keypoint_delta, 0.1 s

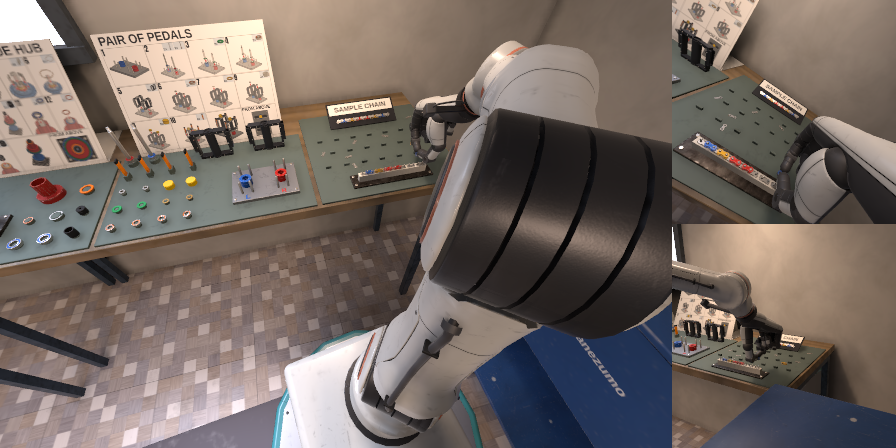R 211 460 597, -5 100 3, -21 -4 98, 0, tips 24 55 155, 26 77 157, 9 62 97, -14 59 85, -30 55 77. Base. Camera 510, -1 78 62, 100 1 0

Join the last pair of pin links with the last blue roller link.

R499501500501501499501501499t501503498i500498499m500499501r500500500l501500500 B500500500
